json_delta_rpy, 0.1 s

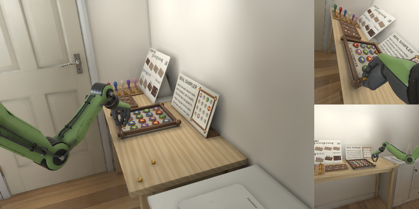R 625 -134 76, 0 0 -100, 100 7 0, 8, tips 15 34 125, 23 56 125, 6 56 125, -10 42 56. Base. Camera -78 -804 561, 77 51 -39, 53 -85 -7

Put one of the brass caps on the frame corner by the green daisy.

{"arm": {"position": {"x": 0.5, "y": 0.6, "z": -3.2}, "grip": 0.00}}
